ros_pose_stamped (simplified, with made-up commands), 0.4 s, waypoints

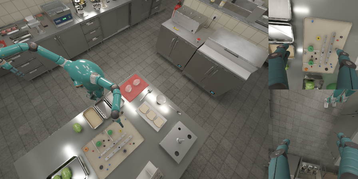R 385 -456 444, 0 0 -100, 0 100 0, 126, tips 0 -75 146, 12 74 147, -12 74 147. L 328 685 316, 0 0 -100, 34 94 0, 126, tips 0 75 145, 12 -74 147, -12 -74 147. Base. Camera 486 885 1444, -43 -16 -89, -44 90 5
right_pose: {position: {x: 0.3853, y: -0.4561, z: 0.4442}, orientation: {x: 0.000, y: -1.000, z: 0.001, w: 0.001}}
right_gripper: {position: 0.1261}
right_thumb: {thumb_x: 0.0000, thumb_y: -0.0749, thumb_z: 0.1456}
right_index: {index_x: 0.0115, index_y: 0.0736, index_z: 0.1467}
right_middle: {middle_x: -0.0115, middle_y: 0.0736, middle_z: 0.1467}
left_pose: {position: {x: 0.3277, y: 0.6853, z: 0.3160}, orientation: {x: 0.172, y: 0.985, z: 0.001, w: 0.001}}
left_gripper: {position: 0.1261}
left_thumb: {thumb_x: 0.0000, thumb_y: 0.0751, thumb_z: 0.1454}
left_index: {index_x: 0.0115, index_y: -0.0741, index_z: 0.1465}
left_middle: {middle_x: -0.0115, middle_y: -0.0741, middle_z: 0.1465}
base: {forward: 0.0000, left: 0.0000, turn_left: 0.000}

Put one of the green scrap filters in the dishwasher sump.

right_pose: {position: {x: 0.3850, y: -0.4564, z: 0.4443}, orientation: {x: 0.000, y: -1.000, z: 0.001, w: 0.001}}
left_pose: {position: {x: 0.3263, y: 0.6889, z: 0.3068}, orientation: {x: 0.171, y: 0.985, z: 0.000, w: 0.001}}
left_thumb: {thumb_x: 0.0000, thumb_y: 0.0731, thumb_z: 0.1454}
left_index: {index_x: 0.0115, index_y: -0.0721, index_z: 0.1465}
left_middle: {middle_x: -0.0115, middle_y: -0.0721, middle_z: 0.1465}
